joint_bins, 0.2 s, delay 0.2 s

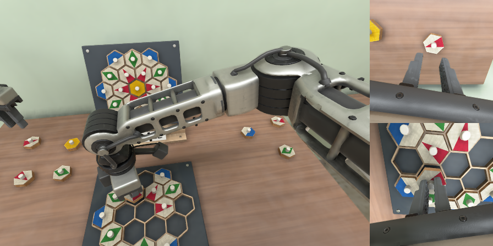R joints 86 -5 -104 91 -94 77 -14, 327 102 61, 0 0 -100, -93 -36 1, 11. L joints 78 45 -75 39 -101 88 -17, 554 473 100, 0 0 -100, 17 98 0, 29. Torso joints 388. Base. Camera 121 -8 484, 71 -7 -70, -9 -100 0

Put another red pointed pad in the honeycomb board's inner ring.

126 128 126 127 127 127 128 0 121 121 128 114 129 118 121 68 128 128 128 128
